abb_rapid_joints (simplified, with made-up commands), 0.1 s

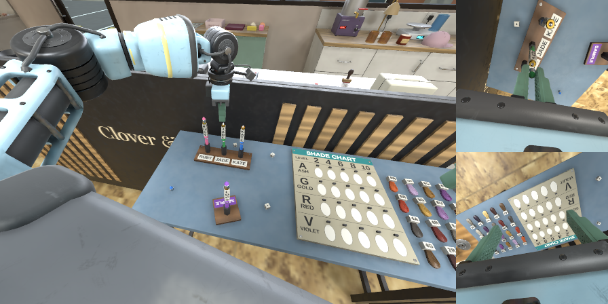R joints 130 58 -84 114 -69 107 -120, 399 -280 1180, 0 0 -100, 0 100 0, 110. L joints 123 33 -104 77 -77 86 -28, 577 228 1051, 1 0 -100, -94 -35 0, 12. Torso joints 468. Base. Head 22 47. Camera 147 30 1386, 63 26 -73, 38 -92 0
T_ROB_R: MoveAbsJ [130.4,57.5,-83.8,113.7,-68.9,107.4,-119.9], v10, fine, tool0;
T_ROB_R: g_MoveTo 110.0;
T_ROB_L: MoveAbsJ [122.5,33.5,-104.2,77.1,-77.3,86.2,-28.0], v10, fine, tool0;
T_ROB_L: g_MoveTo 11.6;
Set_torso [467.8];
Set_base [0.0,0.0,0.0];
Set_head [22.4,47.3];

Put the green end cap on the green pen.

T_ROB_L: MoveAbsJ [122.2,33.4,-104.3,77.1,-77.5,85.9,-27.9], v20, fine, tool0;
T_ROB_L: g_MoveTo 8.7;
